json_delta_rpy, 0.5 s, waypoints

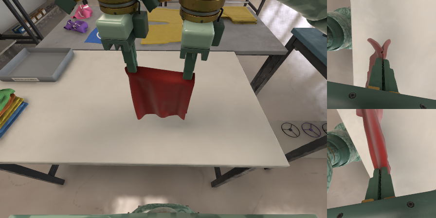R 424 -58 295, 0 1 -100, 99 -14 0, 2. L 445 75 299, 1 0 -100, 99 -14 1, 2. Base. Head 0 54. Camera 159 0 515, 59 0 -81, 0 -100 0

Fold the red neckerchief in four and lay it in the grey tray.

{"right": {"position": {"x": 11.9, "y": -3.7, "z": 6.2}, "rotation": {"roll": -0.1, "pitch": -0.1, "yaw": 8.6}, "grip": 0.01}, "left": {"position": {"x": -9.7, "y": -1.8, "z": 5.6}, "rotation": {"roll": 0.0, "pitch": 0.0, "yaw": 8.3}, "grip": 0.00}, "base": {"forward": -0.1, "left": 0.0, "turn_left": 0.0}, "head": {"pan": 0.0, "tilt": -0.2}}
